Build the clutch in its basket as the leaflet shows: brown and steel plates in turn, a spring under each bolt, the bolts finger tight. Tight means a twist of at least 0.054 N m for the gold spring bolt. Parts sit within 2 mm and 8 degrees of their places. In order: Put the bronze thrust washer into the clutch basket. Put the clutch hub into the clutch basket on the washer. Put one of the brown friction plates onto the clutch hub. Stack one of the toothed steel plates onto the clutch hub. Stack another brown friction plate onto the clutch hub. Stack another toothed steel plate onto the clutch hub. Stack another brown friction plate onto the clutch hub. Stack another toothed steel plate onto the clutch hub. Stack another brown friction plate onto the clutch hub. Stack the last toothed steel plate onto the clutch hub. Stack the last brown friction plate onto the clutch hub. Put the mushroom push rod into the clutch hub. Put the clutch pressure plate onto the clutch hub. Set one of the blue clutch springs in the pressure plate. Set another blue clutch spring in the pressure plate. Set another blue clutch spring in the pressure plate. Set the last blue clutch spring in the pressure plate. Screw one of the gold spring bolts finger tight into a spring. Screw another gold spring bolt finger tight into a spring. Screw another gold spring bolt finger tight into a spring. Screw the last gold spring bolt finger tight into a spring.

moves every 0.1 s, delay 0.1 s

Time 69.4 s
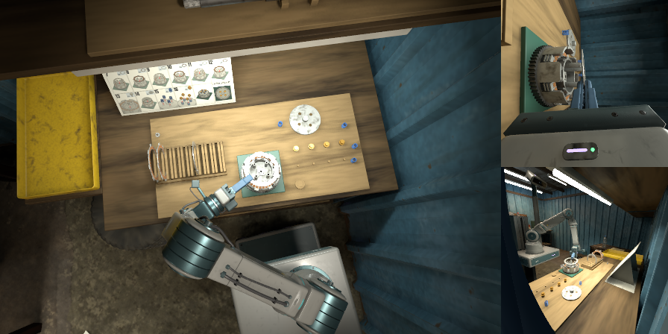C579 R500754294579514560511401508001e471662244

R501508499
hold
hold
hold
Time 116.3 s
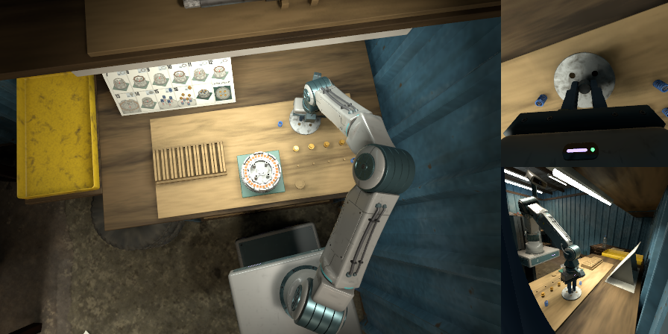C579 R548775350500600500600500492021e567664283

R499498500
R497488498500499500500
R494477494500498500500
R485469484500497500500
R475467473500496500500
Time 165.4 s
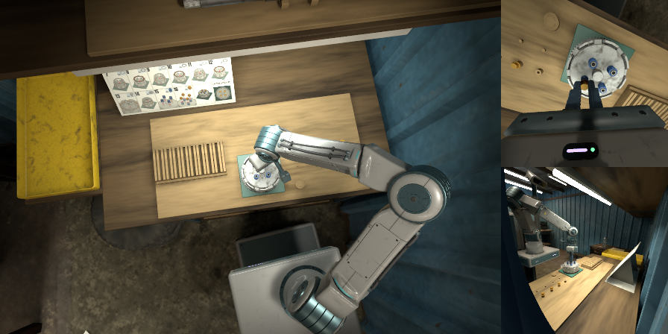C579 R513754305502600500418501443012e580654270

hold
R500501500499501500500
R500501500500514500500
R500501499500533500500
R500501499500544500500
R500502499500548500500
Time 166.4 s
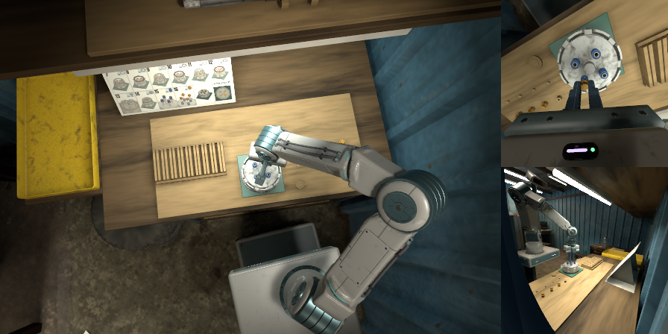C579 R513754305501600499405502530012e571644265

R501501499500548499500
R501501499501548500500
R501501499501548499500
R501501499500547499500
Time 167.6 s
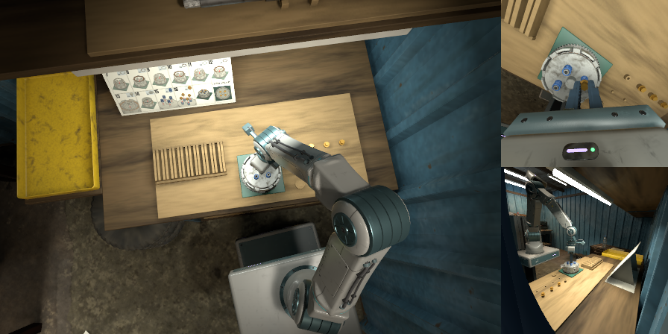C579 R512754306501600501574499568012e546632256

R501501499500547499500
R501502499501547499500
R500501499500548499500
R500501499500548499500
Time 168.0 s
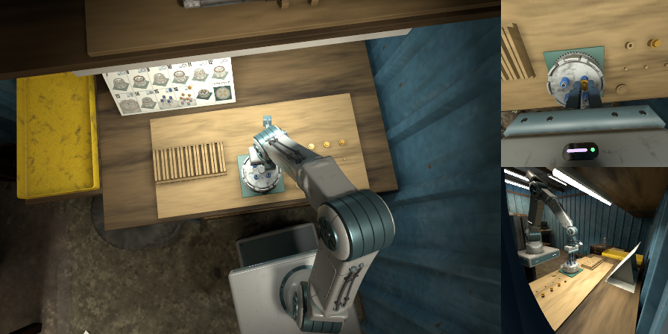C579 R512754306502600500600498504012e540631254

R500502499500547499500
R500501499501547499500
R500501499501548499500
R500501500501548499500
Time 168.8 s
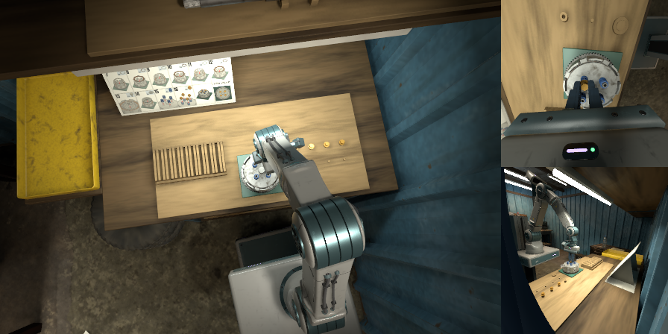C579 R512754306502600498522498402012e529630252

R500501500501548499500
R500501500501548499500
R500501500501547499500
R500501500501547499500
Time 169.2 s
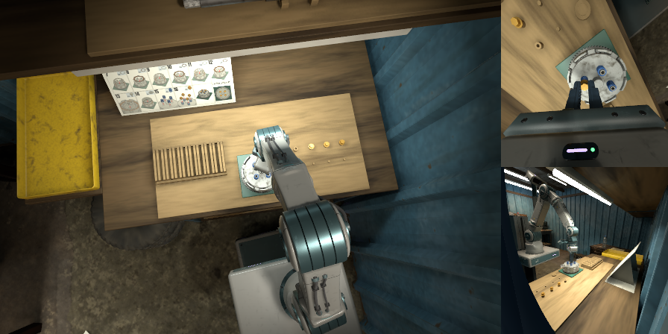C579 R512754306501600498454499411012e523631250

R501501500501534499500
hold
R500501500500503500500
R500501500500500500500
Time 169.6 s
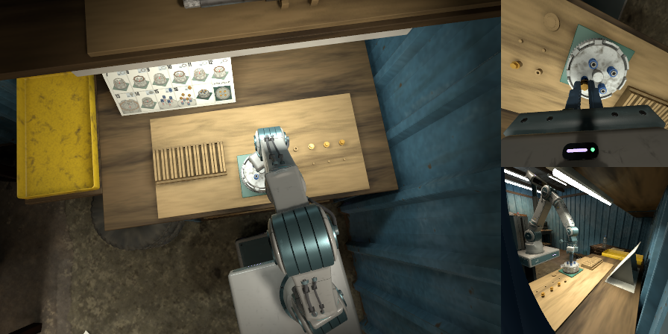C579 R512754306501600498418500443012e520631249

R500501500500499500512
hold
hold
hold
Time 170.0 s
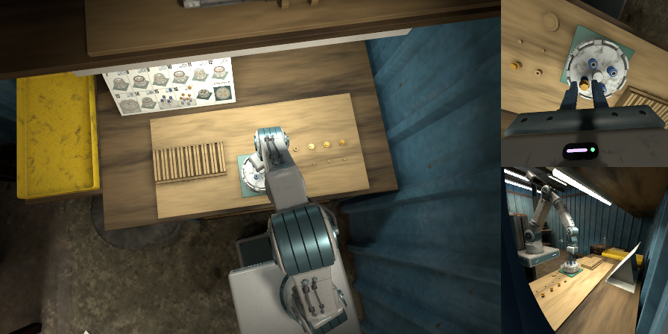C579 R512754306501600498418500443024e520631249

hold
R500499500500483500500
R500499500499461501500
R501499500499447501500
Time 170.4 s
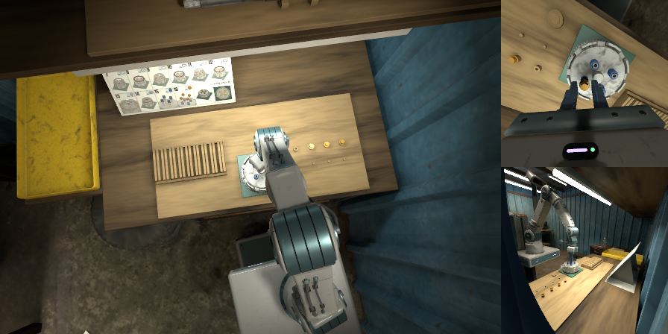C579 R512754306501600498429500430024e520631249

R501499500499443501500
R500500500499442502500
R500500500499443502500
R500500500499443501500
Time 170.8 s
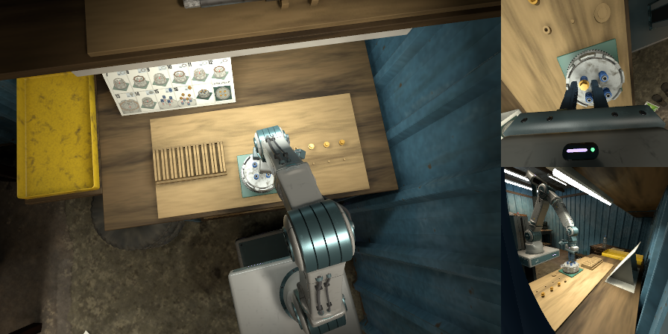C579 R513754306501600498514498401024e527630251

R500500500499443501500e517501505
R500500500499443501500
R501500500499443502500
R499500500498443502500
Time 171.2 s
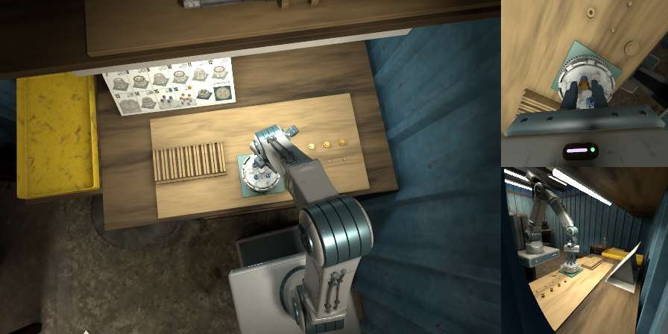C579 R513754306502600499577498436024e533630252

R499500500499443501500
R500500500499443501500
R501499500499443501500
R500500500499443502500
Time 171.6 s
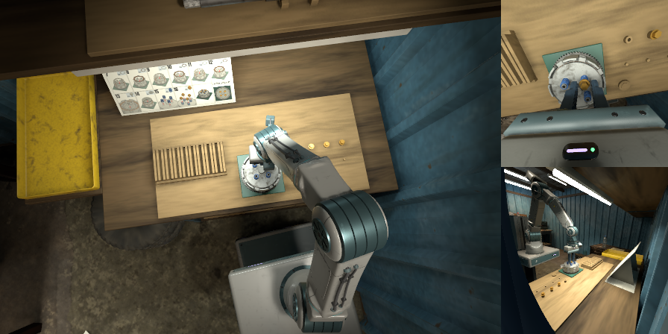C579 R513754305501600498599499514024e538631254

R500500500499443502500
R500500500499443501500e519504507
R500500500500443501500
R500500500500443502500
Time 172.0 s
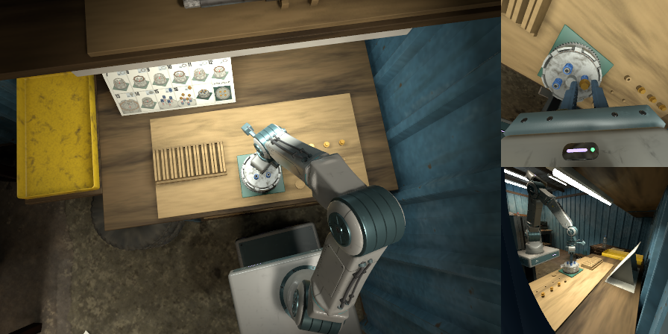C579 R513754306502600498556501583024e545632256

R500500500499443501500
R500500500499443501500
R500500500499443501500
R500500500500442502500
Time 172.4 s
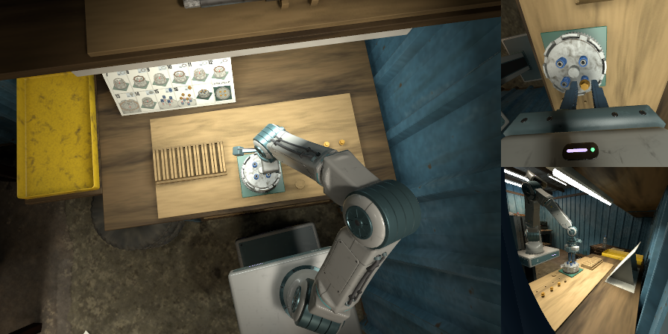C579 R513754306501600498476502597024e553635259

R500500500500443502500e524511508
R500500500500443501500
R501500500499443501500
R500500500499443501500
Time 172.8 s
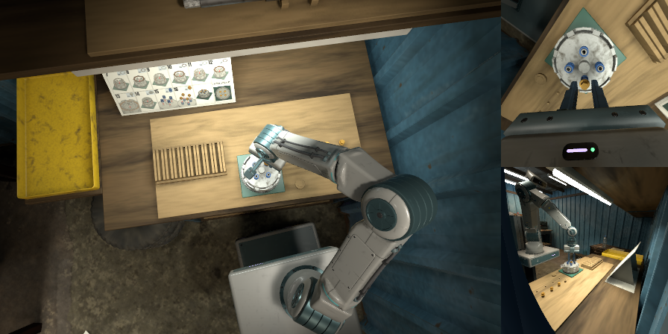C579 R513754306501600499412502547024e562639262

R500500500500443501500
R500500500500443501500e524519509
R500500500499444501500
R500500501499460501500
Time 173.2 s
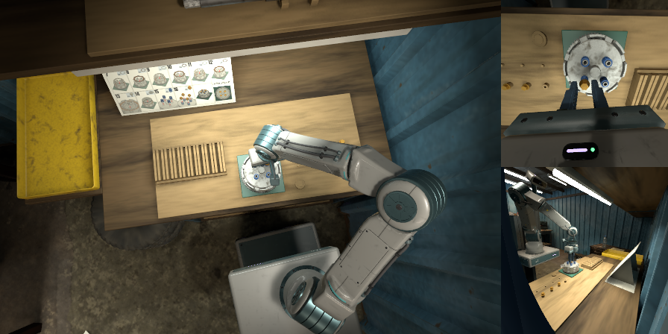C579 R513754305502600498406501466024e572646266

R500500500500482501500
hold
hold
R500500500500500500485
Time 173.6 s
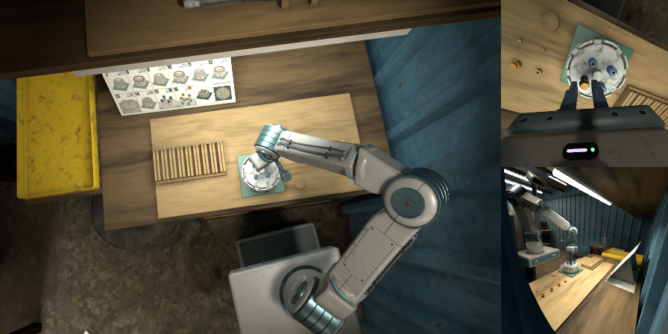C579 R513754305501600498418500443024e576650268

R500500500
hold
R500501500500514500500
R500501500500533499500
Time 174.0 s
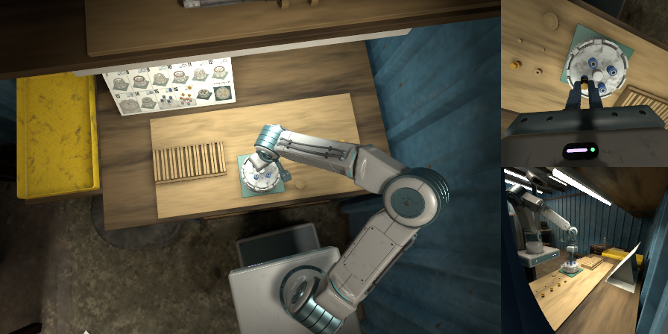C579 R513754305501600498417500444012e576650268

R500502500500545499500
R500502500500548499500
R501501500500548499500
R501501500500548499500
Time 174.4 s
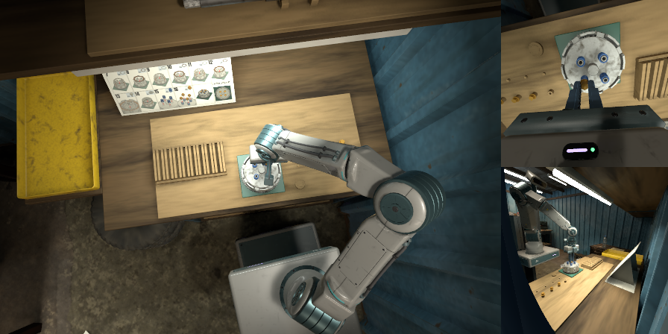C579 R513754306501600498400501504012e570644265

R500501500500548498500
R500501499500547498500
R500501500501547498500
R501501500501547499500
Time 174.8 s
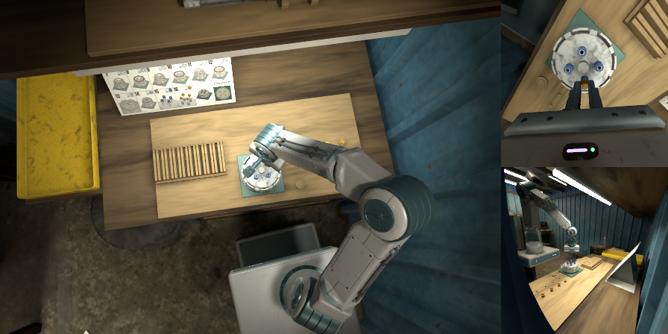C579 R513754306501600498426502567012e562639262

R501501499500548499500
R501501499500548499500
R500501499500547498500
R500501499500547498500
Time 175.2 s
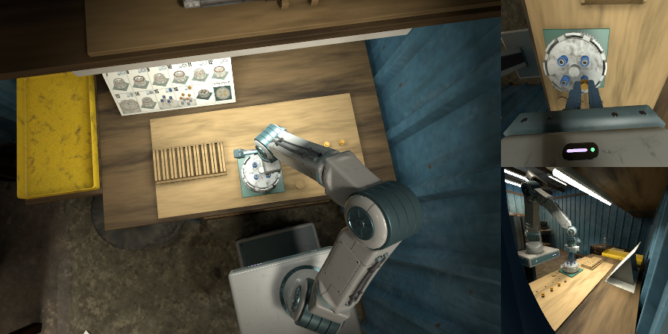C579 R513754306500600499487501599012e554635259

R501501500500548499500
R501501500500548499500
R501501499500547499500
R500501500500547498500
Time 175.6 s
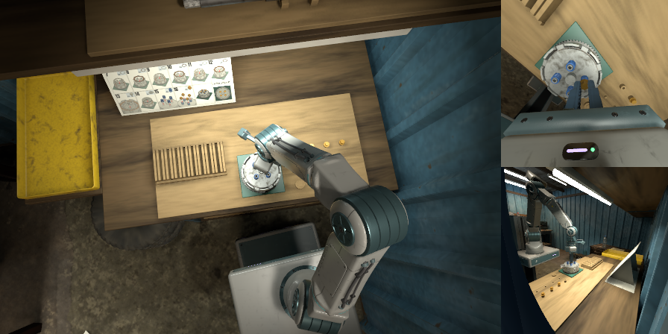C579 R513754306500600498554501584012e547633257

R500501500501548498500
R500501500501548498500
R501501500501547499500
R501501500500547499500
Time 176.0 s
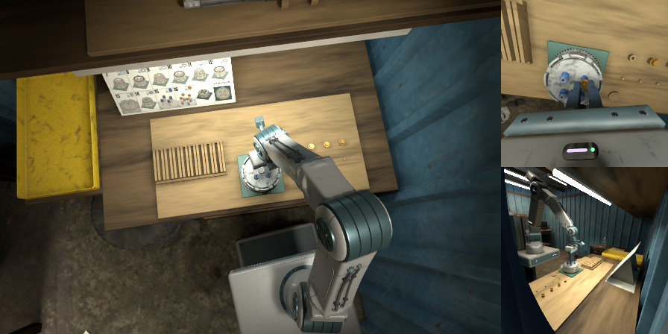C579 R512754306501600499595499530012e540631254

R501501499501547499500
R501501499501548498500
R501501499501548498500
R501501500500547499500
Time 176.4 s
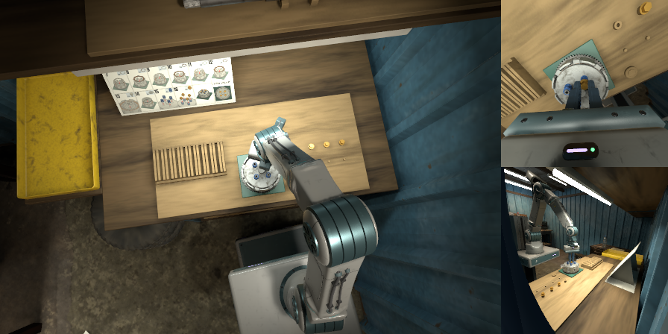C579 R512754306501600499589498454012e533630252

R501501500500547499500
R501501500501548499500
R501501500501548498500
R501501499501547498500
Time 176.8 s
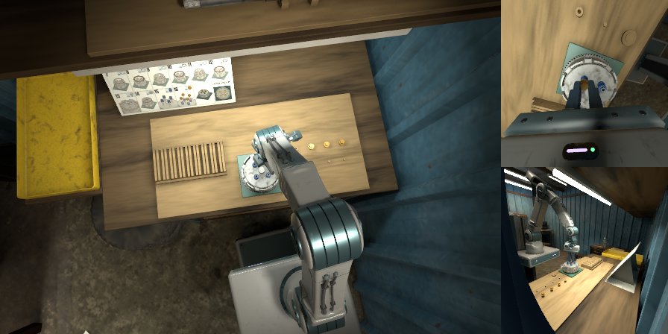C579 R512754306501600499546499411012e529630251

R500501500501547498500
R500501500501547499500
R500501500501547499500
R501501500501548499500
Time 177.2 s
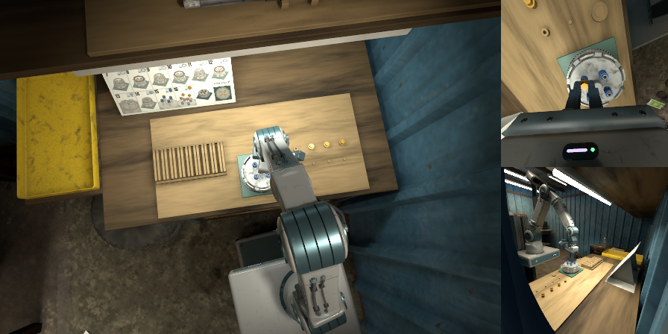C579 R512754306501600499479499402012e523631250

R501501500501548498500
R501501499501547498500
R501501500501533499500
R501501500500515500500
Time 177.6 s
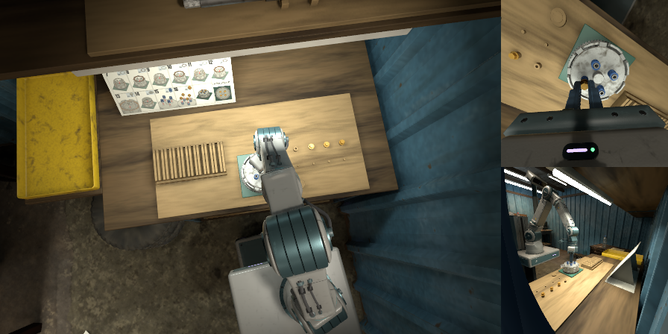C579 R512754306502600498422500437012e518631248

hold
hold
R500500500500500500500
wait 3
R500500500500500500512
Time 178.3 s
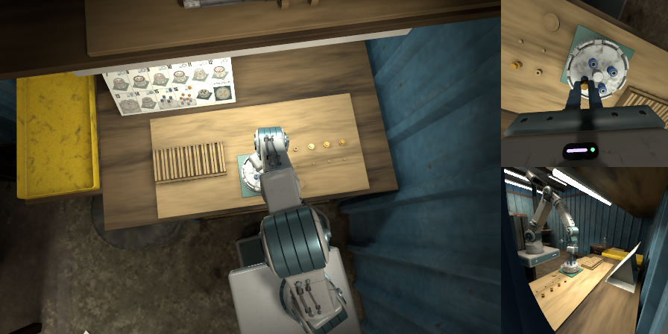C579 R512754306501600498418500443012e517631248

hold
hold
hold
R500500500500495500500
R500500500500476500500
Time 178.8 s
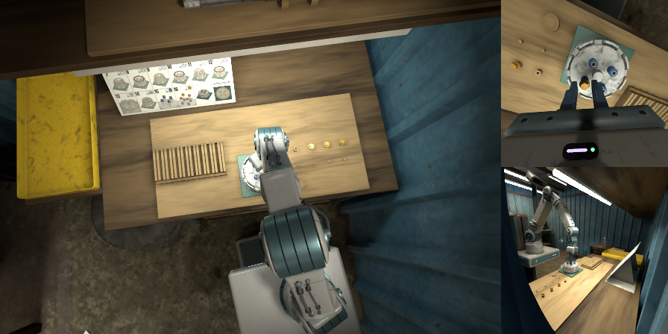C579 R512754306501600498418500443024e517631248

R500500500499455501500
R501500499499445501500
R501500500499443501500
R500500500498443501500
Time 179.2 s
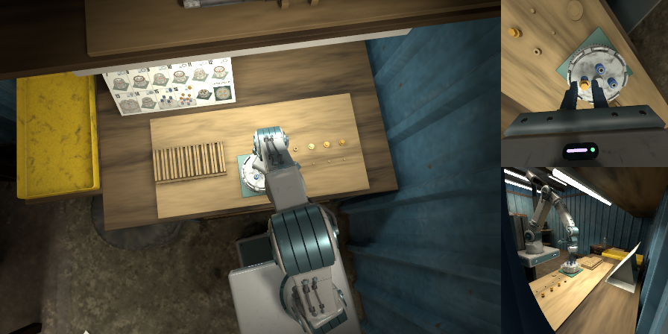C579 R512754306502600498459499409024e520631249

R500500500498443501500
R500500500498443502500
R500499500499443502500
R500500500499443502500
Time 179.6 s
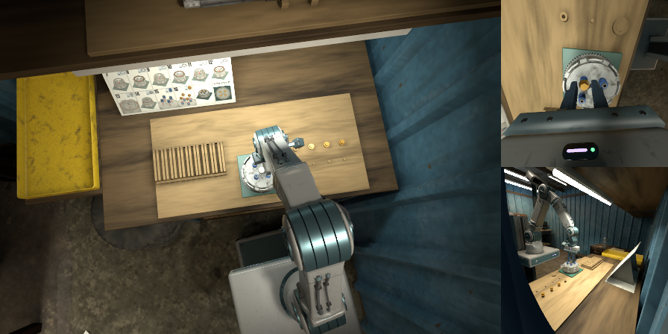C579 R512754306502600498541498409024e526630251

R500500500499442501500
R500500500498442501500
R500500500498443501500
R500500500499443502500
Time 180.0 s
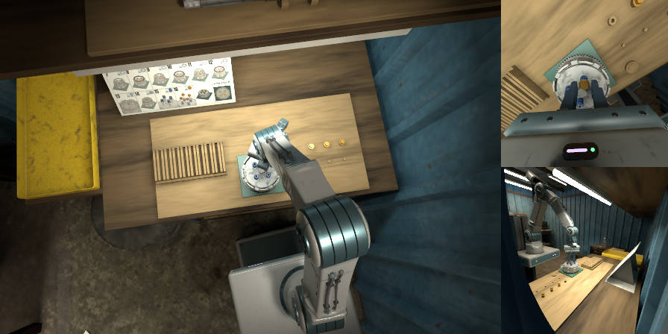C579 R512754306502600498595498470024e532631252

R500500499499443502500
R500500499499443501500
R500500500499443501500e518503506
R500500500499443501500
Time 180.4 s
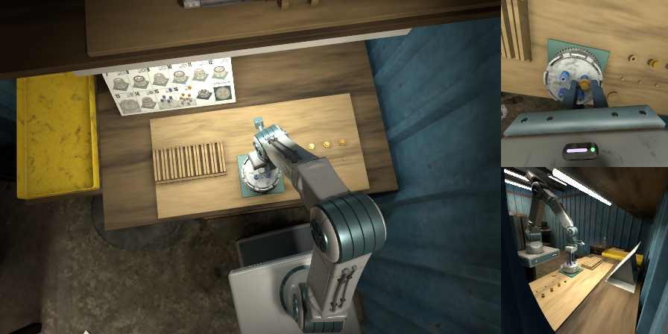C579 R512754305502600498586499550024e538631254

R501500500499443502500
R500500500499443502500
R500500500499443501500
R500500500499443501500
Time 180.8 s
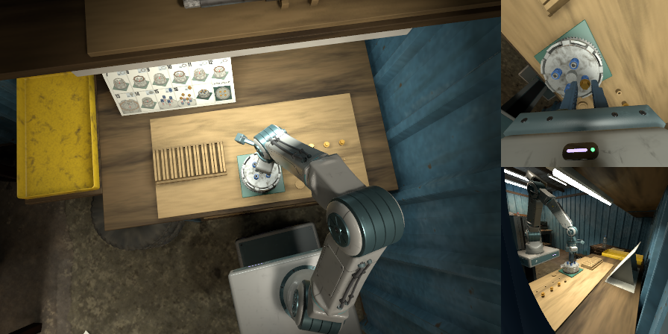C579 R513754305501600498521501598024e546633257

R500500500499443501500
R500500500499443501500
R500500500499443502500
R500500501499443502500
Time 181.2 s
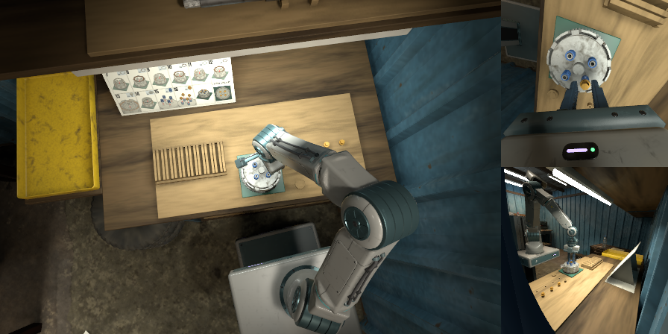C579 R513754305502600498441503581024e553635259

R501500500500443502500e524511508
R500500500500443501500
R500500500500443501500
R500500500499443501500
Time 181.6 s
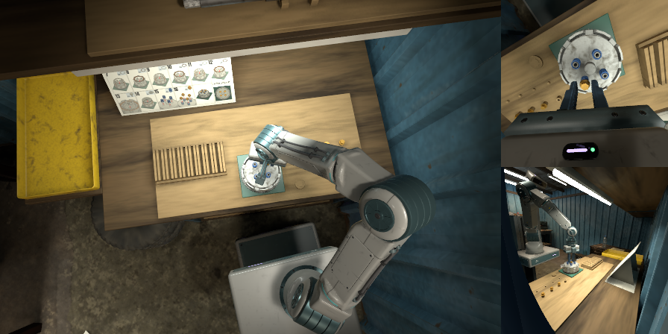C579 R513754305502600498401502510024e563639263

R500500500499447501500
R500500500499466501500
R500500500500487501500
R500500500500498500500
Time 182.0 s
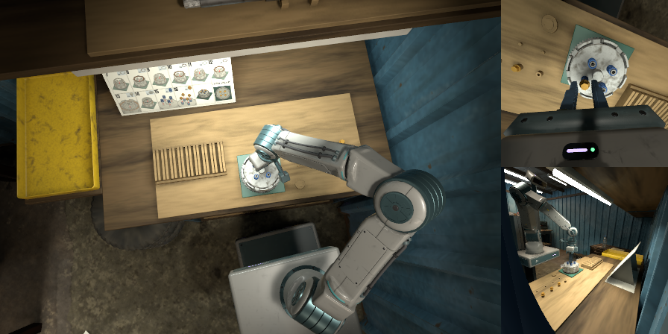C579 R513754305502600498419500442024e571645266

hold
hold
R500500500500501500485
hold
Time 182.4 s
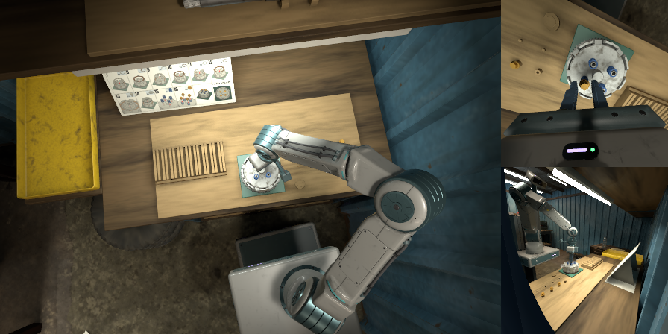C579 R513754305502600498419500442024e571645266

R500500500500500500500
hold
R500501500
hold
R500502500
hold
R500501500500503500500
R500501500500519500500
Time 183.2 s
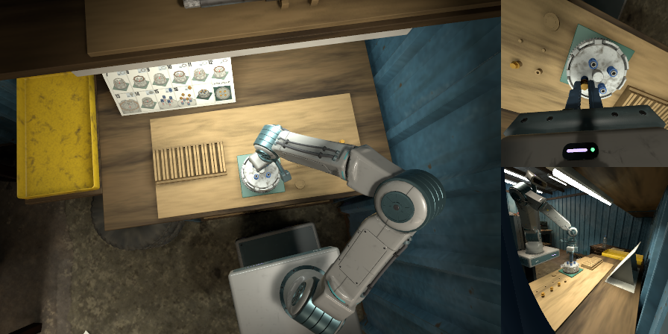C579 R513754305502600498419500442012e571645266

R500501500501537499500
R500501499501546499500
R500501499500547499500
R500502499500547499500
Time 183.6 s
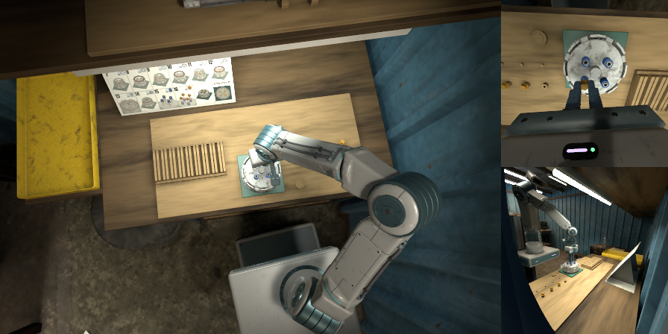C579 R513754305501600499402501482012e565641264

R500501500500547498500
R500501499500547498500
R501501499501548499500
R501501499501548499500
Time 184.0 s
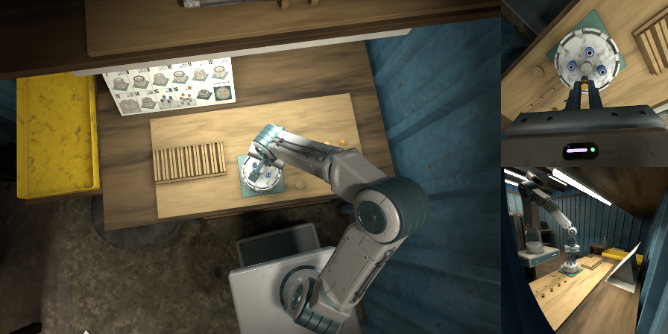C579 R513754305501600498413502549012e558637261

R501501499500547499500
R501501499500547498500
R501502499500547498500
R501501499500547498500
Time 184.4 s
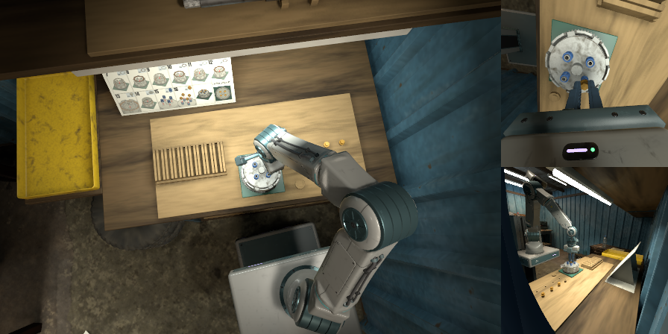C579 R512754306501600499464502593012e550634258

R500501499500547499500
R500501499501547499500
R501502499501547498500
R501501499500547498500
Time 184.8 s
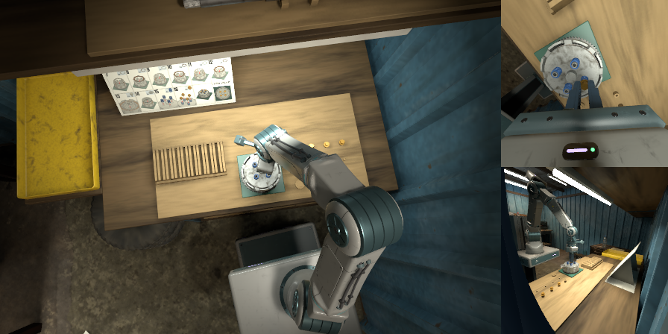C579 R512754306501600499532501595012e544632256

R501501499500547499500
R501502499501547499500
R501501499501548499500
R501501499500548499500
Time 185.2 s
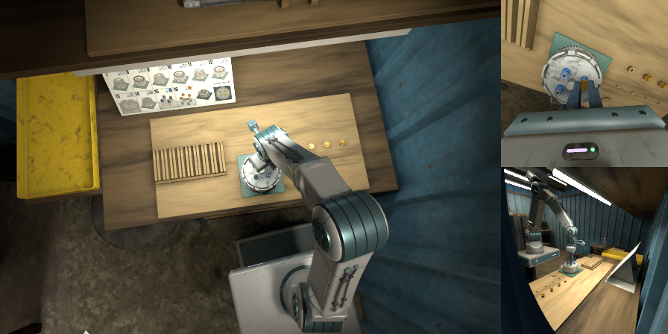C579 R512754306501600500589499545012e536631253

R501501499500547499500
R500501499501547498500
R500501499501547498500
R500501499501547498500
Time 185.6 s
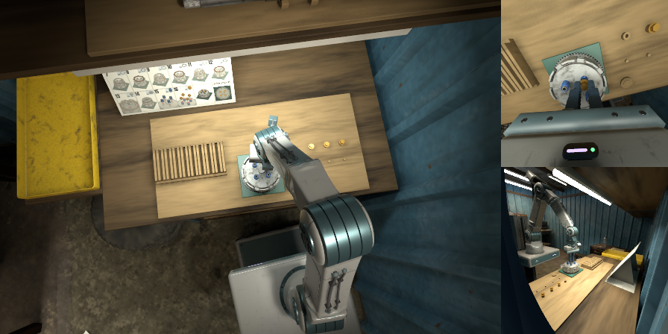C579 R512754306502600499599498486012e532630252

R501501499500547499500
R501501499500547499500
R500501499501547499500
R500501499501547498500
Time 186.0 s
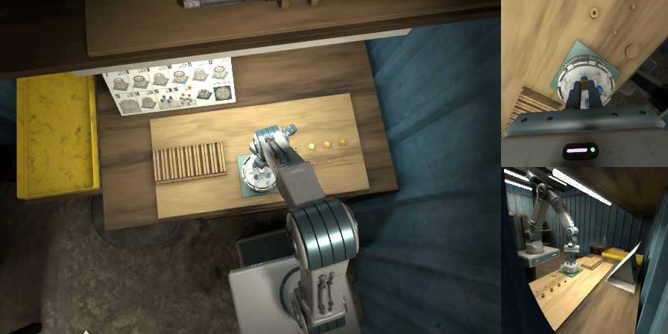C579 R512754306502600498567498426012e527630251

R500501500501547498500
R501502500501547499500
R500501500501545499500
R500501500501542499500
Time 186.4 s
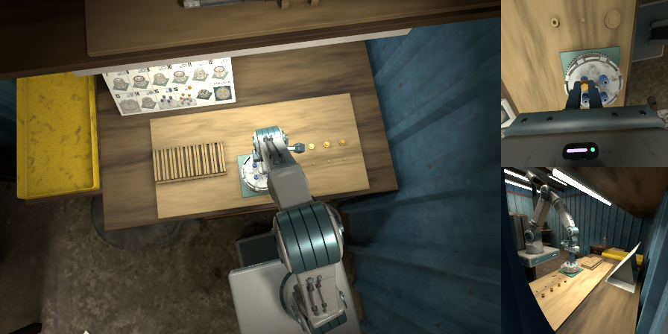C579 R512754306502600498504498400012e521631250

R500501500501537499500
R500501500501532499500
R501501500501528499500
R501501500501524499500
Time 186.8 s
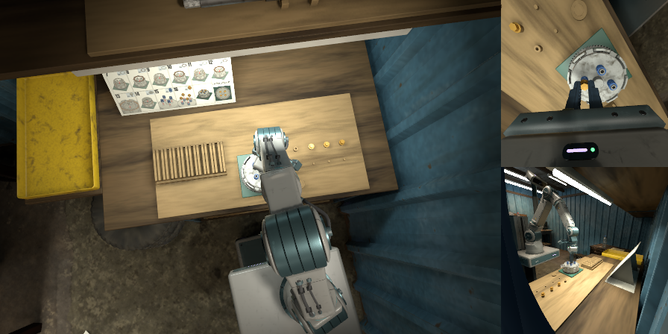C579 R512754306502600498451499413012e517631248

R501500500500517499500
R500501500500511500500
R500500500500496500500
hold
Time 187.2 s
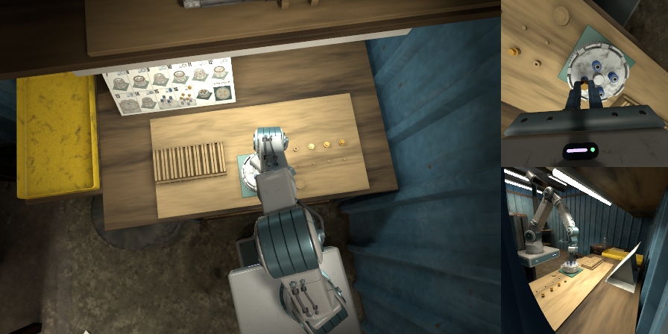C579 R512754306502600498430500429012e514632248

hold
hold
hold
R500500500500499500512
hold
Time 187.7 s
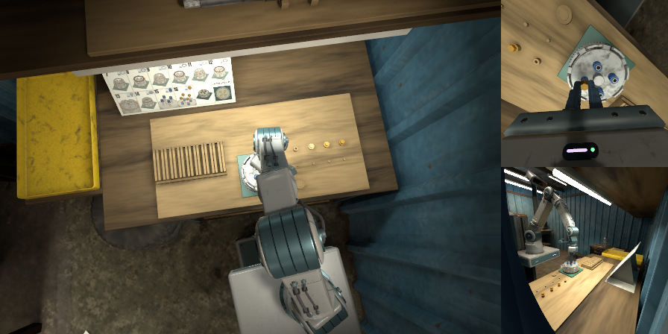C579 R512754306502600498435500424012e515632248

hold
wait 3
R501497500500499500500
R501490501500495500500
R503486502500485501500
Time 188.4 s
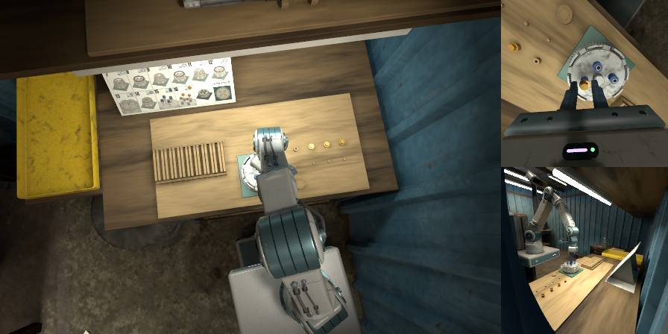C579 R512754306502600498436500423024e515632248

R508489504499469501500
R514494506499455501500
R517500507499448501500
R518503508499447501500
